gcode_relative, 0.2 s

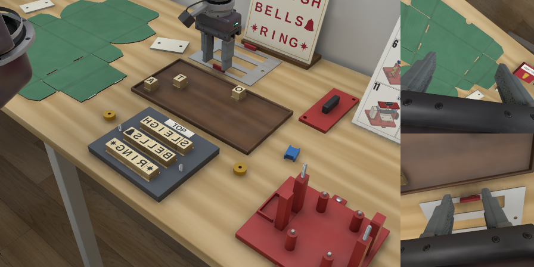R 587 -325 838, -1 0 -100, 39 92 0, 45. L 459 198 1052, 0 0 -100, 0 100 0, 94. Base. Camera -277 -563 1396, 71 23 -66, 30 -95 -1

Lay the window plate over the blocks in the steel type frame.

T1 G91 G1 X1.4 Y1.0 Z-4.4
